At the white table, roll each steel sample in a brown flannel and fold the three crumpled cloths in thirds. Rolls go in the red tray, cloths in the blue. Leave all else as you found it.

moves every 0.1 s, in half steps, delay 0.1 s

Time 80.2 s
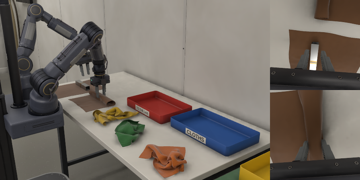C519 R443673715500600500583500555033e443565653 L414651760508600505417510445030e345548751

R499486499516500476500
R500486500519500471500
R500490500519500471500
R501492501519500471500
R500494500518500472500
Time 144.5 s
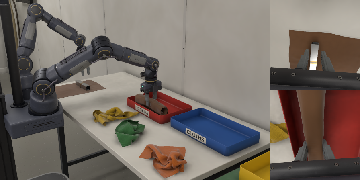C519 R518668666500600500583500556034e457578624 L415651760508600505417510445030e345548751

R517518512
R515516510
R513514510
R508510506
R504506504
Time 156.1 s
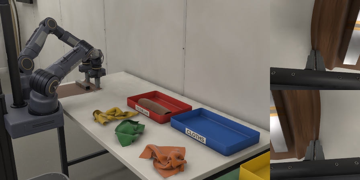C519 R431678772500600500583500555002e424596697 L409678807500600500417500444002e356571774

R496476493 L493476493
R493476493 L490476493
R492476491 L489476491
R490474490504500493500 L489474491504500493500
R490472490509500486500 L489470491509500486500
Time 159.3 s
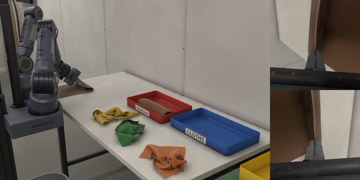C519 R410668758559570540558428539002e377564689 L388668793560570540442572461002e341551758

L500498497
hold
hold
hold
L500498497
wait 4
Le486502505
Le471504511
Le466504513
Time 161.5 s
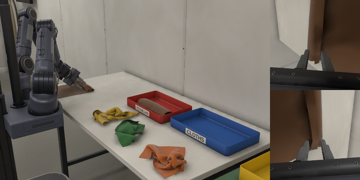C519 R409668758559570540558429539030e377563689 L387668792559570540442571461030e329553761

R479490484497500506500 L479490484497500506500
R483486488493500510500 L482486493493500510500
R489482494488500517500 L486484503488500517500
R496476501487500521500 L488476514487500521500
R497472506485500522500 L487472521485500522500
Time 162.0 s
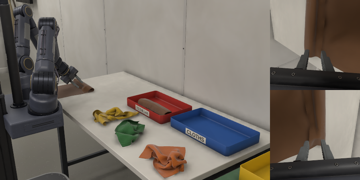C519 R405666755553577535564436543030e382559685 L382666790553577536436564457030e325548755

R497470508485500522500 L478468532485500522500
R496476510487500524500 L472468538485500525500
R495486513485500522524 L474468539485500522500
R497494517485500522500 L477468536487500518500
R498500521487500521500 L474472539488500517500
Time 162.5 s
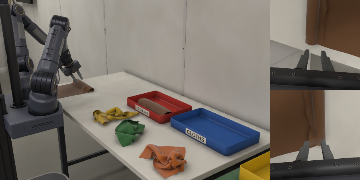C519 R404660758536590524575456550030e398559683 L377658799536590525425543450030e314548752

R499502525487500521500 L471474542490502515500
R501504533487500521500 L466474546490500515500
R502504537488500520500 L465474550490500515500
R502506542488500520500 L463476554491500517500
R502506545487500521500 L459476556491500517500
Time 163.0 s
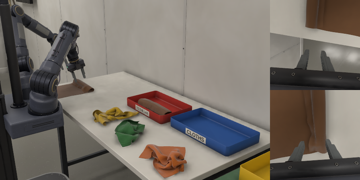C519 R404661766518598512581478554054e408569689 L369651811522596515420527446030e313550755

R503510550487500521500 L458476560490500515500
R504512554488500520500 L455476563490500515500
R505510543490500515500 L462482550493500513500
R504504521 L480490525497500508500
hold
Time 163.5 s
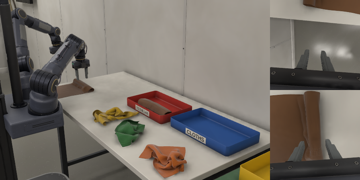C519 R405664779500600500583500556054e409589702 L359646827509599506417511445030e314556763

hold
hold
R499512499
R499526499
R500532497
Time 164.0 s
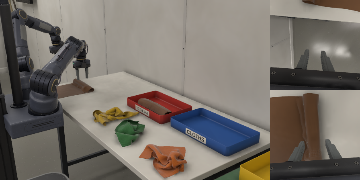C519 R405664780500600500583500556054e408591702 L358646827508600506417510445030e314556764

R501528499
R500524497
R500518497
R500510497
R500506497501502499493
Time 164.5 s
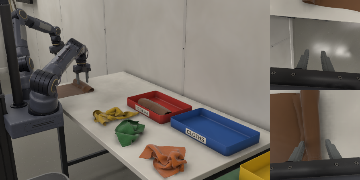C519 R405672780500600500583500556054e409594703 L358646827508600506417510445030e314556764

R499502496
R496498496
R494498494500498500493
R494498494500500500493
R496498496500500500493
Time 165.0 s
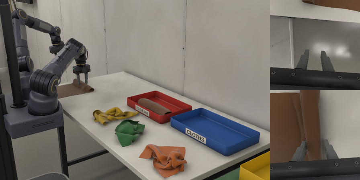C519 R405673779500600500583499555044e409594703 L358646827508600506417510445030e314556764

hold
R499498496501500501493
hold
R500498497500500500493
hold
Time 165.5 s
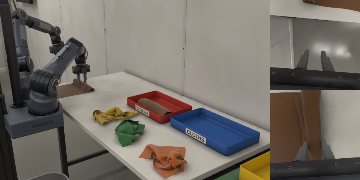C519 R404673779500600501583500555033e409593703 L358646827508600506417510445030e314556764

hold
R500498497500500500504
hold
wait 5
R497496497510500487500
R494494494518500475500
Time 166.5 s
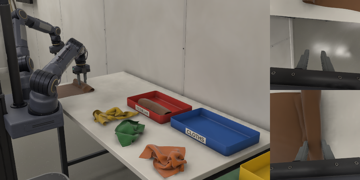C519 R404673779500600500583500555033e409594703 L358646827508600506417510445030e314556764

R492494491520500469500
R493494493519500471500
R494494494519500471500
R493494493519500471500
R492494494519500471500
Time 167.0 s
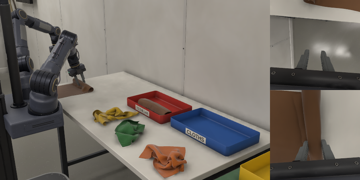C519 R403672778524596516580471553033e401580699 L358646827508600506417510445030e314556764

R492496494519500471500
R493496493520500469500
R492496491520500469500
R493498493519500471500e424500498
R493498493519500471500e419508500
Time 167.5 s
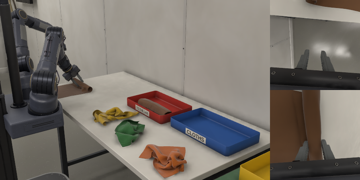C519 R401672777548581532568442545033e383574698 L358646827508600506417510445030e314556764

R493498493519500471500e417516500
R490500493519500471500
R493500493520500469500
R493500493520500472500
R496500496513500482500
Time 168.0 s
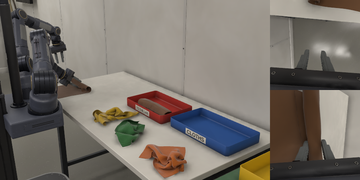C519 R399672776567559545549419533033e361579697 L358646827508600506417510445030e314556764

hold
hold
R500498497
hold
R500498497500500500510
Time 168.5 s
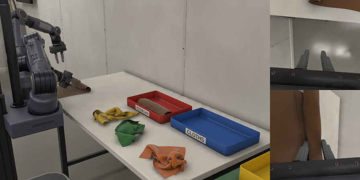C519 R399672776571551548543414528033e355582696 L358646827508600506417510445030e314556764

R500496497500500500506
hold
hold
R499500496
R493496493
R487492490
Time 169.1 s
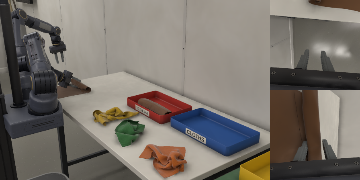C519 R399672776571551548542414528038e355582696 L358646827508600506417510445030e314556764

R485486490
R487482490498502504527
R492480491490502515500
R496478493482500525500
R499474496480500531500
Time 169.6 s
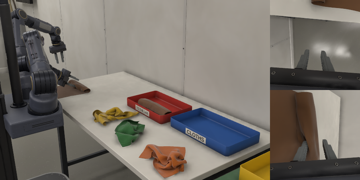C519 R396669774569556546547417531039e357577694 L358646827508600506417510445030e314556764

R496474496480500531500
R497476497481500532500
R497486497481500532500
R500494497480500531500
R500500497481500529500
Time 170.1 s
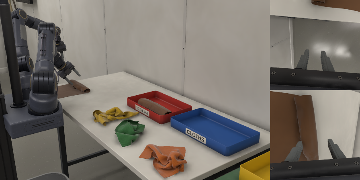C519 R395663773550580534567440544066e379568693 L358646827508600506417510445030e314556764

R500502497481500529500
R501502499482500528500
R504502502482500528500
R504502502482500528500
R507502502481500529500
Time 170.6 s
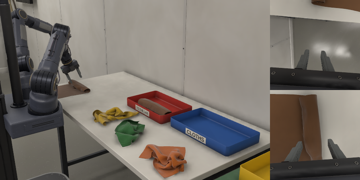C519 R396664773527595518579467552066e396571695 L358646827508600506417510445030e314556764

R508502503481498529500
R510500504482500528500
R508500503484500524500
R504500502491500514500
hold
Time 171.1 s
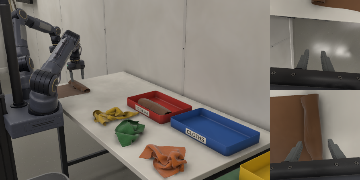C519 R398664775502600502583497555066e407582699 L358646828508600506417510445030e314556764

hold
hold
hold
hold
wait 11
R499516496
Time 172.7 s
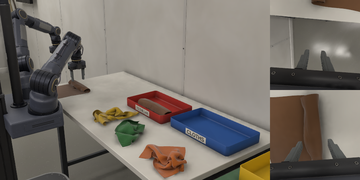C519 R398664775500600501583499555066e407584700 L358646827508600506417510445030e314556764

R499532496
R499536496499500499500
R499526496
R499518496
R500512497
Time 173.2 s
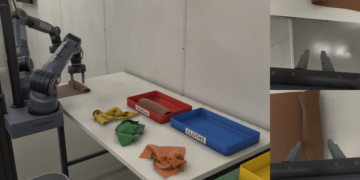C519 R398671775501600500583499555066e407587701 L358646828508600506417510445030e314556764

hold
hold
R500498497500500500493
hold
hold
R500498497500500500493
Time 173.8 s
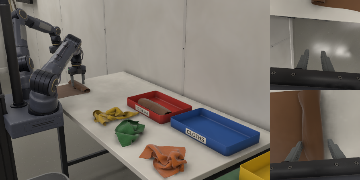C519 R398673775501600500583500555059e407587701 L358646827508600506417510445030e314556764

hold
R500498497500500500493
hold
hold
R499498499500500500493
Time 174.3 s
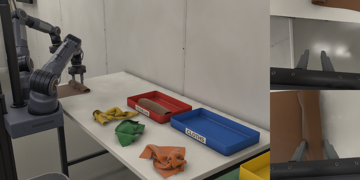C519 R398673775501600500583500555045e407588701 L358646827508600506417510445030e314556764

hold
R499498499500500500493
R500498497
R499498496501500501493
hold
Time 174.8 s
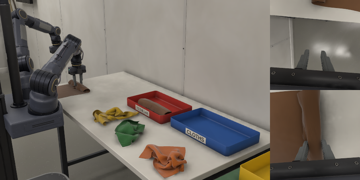C519 R398673775501600499583500555033e407588702 L358646827508600506417510445030e314556764

R500498497500500500493
R500500497500500500504
hold
hold
hold
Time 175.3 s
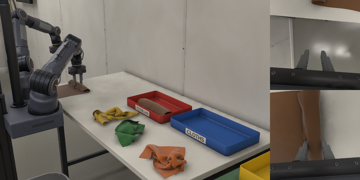C519 R398673775500600500583500555033e408588701 L358646827508600506417510445030e314556764

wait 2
R499494496509500486500
R497490497518500475500
R496488496520500469500
R497490497520500469500
R497492497519500471500
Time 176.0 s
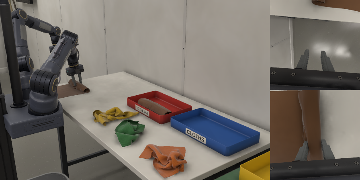C519 R398672774514599509582483555033e402580699 L358646827508600506417510445030e314556764

R497494497520500469500
R497494497520500469500
R497494497520500469500
R499496496520500469500
R499496496519500471500
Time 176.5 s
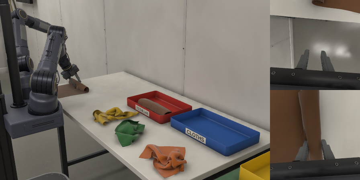C519 R397671774540588526573452549033e386573697 L358646827508600506417510445030e314556764

R499498496520500469500e422508497
R497498497520500469500
R497498497520500469500
R499500496520502469500
R499504496520502469500
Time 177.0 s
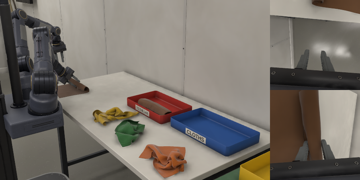C519 R397671774561568540557427538033e366575695 L358646827508600506417510445030e314556764

R499506496519500471500e429548501
R500504497512500480500
R501502499504500493500
R501502499
R500502497
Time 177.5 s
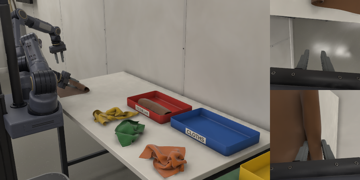C519 R396672774573549548541413527033e351583695 L358646827508600506417510445030e314556764

hold
hold
Re521496508
Re535492511
R500502497500500503510e539492512
R500502497499500501506e524496508
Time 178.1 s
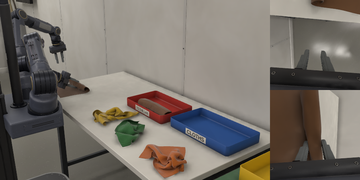C519 R396672774573549548541413527033e354582696 L358646827508600506417510445030e314556764

R503500497
hold
R500500497
R494496494
R487494490
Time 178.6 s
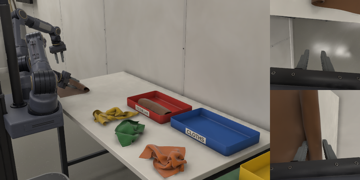C519 R397672774573550548541413528039e357581697 L358646828508600506417510445030e314556764

R483488488
R486484488500500503529
R492482491493500513500
R494478494484500524500
R499474496480500531500
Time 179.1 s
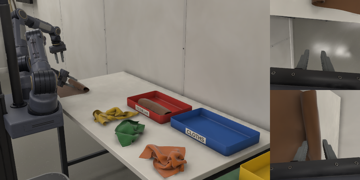C519 R393669772569555546546417531045e358577695 L358646827508600506417510445030e314556764

R497472497479500533500
R496476496479500533500
R496482496478500532500
R499494496480500531500
R500500497481500529500
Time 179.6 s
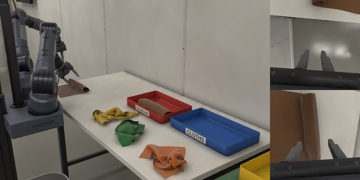C519 R393663771549581532567441545068e379568693 L358646827508600506417510445030e314556764

R501502499481500529500
R501502499481500529500
R503502500481500529500
R506502500481500529500
R507502502482500528500
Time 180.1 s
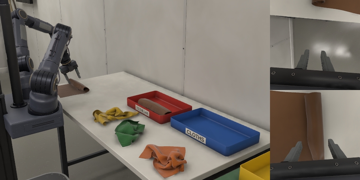C519 R393664772526595517579469553068e397571695 L358646827508600506417510445030e314556764

R507502502482500528500
R507502502481500529500
R508500503481500526500
R507498502488500517500
hold
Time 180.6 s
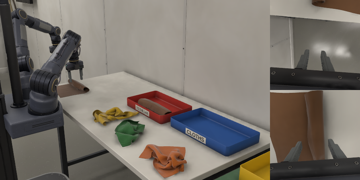C519 R395664773501600500583499555068e408582698 L358646828508600506417510445030e314556764

hold
hold
R499516499
R497532500
R499536499
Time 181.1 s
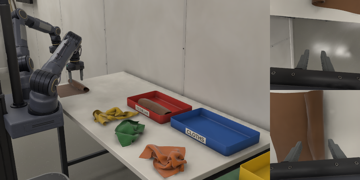C519 R395667773500600500583500555068e408584699 L358646827508600506417510445030e314556764

R500528500
R500520497
R499512499
hold
hold
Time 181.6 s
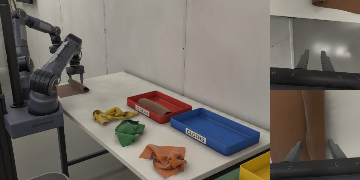C519 R395673773500600500583500555068e408587701 L358646827508600506417510445030e314556764

R500498497
R500498497503500500493
hold
hold
hold
hold
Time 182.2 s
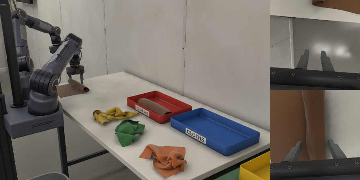C519 R395673773500600501583499555068e408586700 L358646827508600506417510445030e314556764

R500498497500500500493
hold
R499498499500500500493
hold
hold
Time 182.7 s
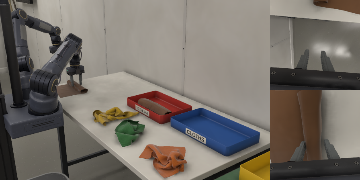C519 R395673773500600501583499555047e408587701 L358646827508600506417510445030e314556764

hold
R500498497500500500493
hold
R500498497500500500493
hold
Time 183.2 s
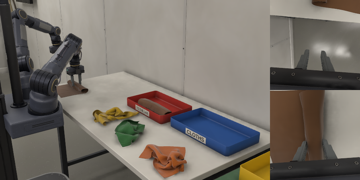C519 R395673774500600500583499555040e408587701 L358646827508600506417510445030e314556764

R500500497500500500493
hold
R499500496500500500493
R499500496500500500504
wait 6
R500500497501500499500
R500496497509500489500
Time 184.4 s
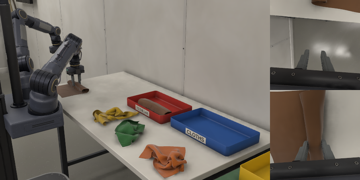C519 R395673773500600500583499555033e408587701 L358646827508600506417510445030e314556764

R500490497516500476500
R500490497520500469500
R499490499520500469500
R500492500520500469500
R501492499520500469500
